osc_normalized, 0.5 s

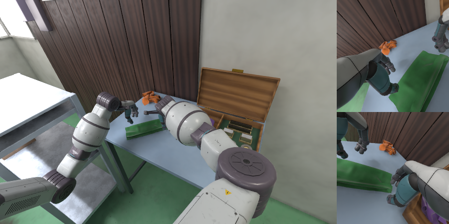R 858 127 917, 1 7 -100, 86 50 4, 40, tips 21 28 153, 30 88 154, 6 88 154. L 806 331 923, 8 -3 -100, -94 -33 -6, 42, tips 21 -26 153, 31 -89 155, 6 -89 155. Base. Camera 289 -304 1554, 65 45 -61, 52 -85 -8

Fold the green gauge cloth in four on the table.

[-0.018, 0.009, 0.038, 0.035, 0.014, -0.291, 0.31, 0.000, 0.000, 0.000, 0.000, 0.000, 0.000, 0.000, 0.000, 0.000, 0.141, -0.054, 0.063, -0.033, -0.028, -0.478, 0.33, 0.010, -0.009, 0.005, -0.006, 0.006, 0.000, 0.000, 0.000, 0.000, 0.000, 0.000, 0.000]
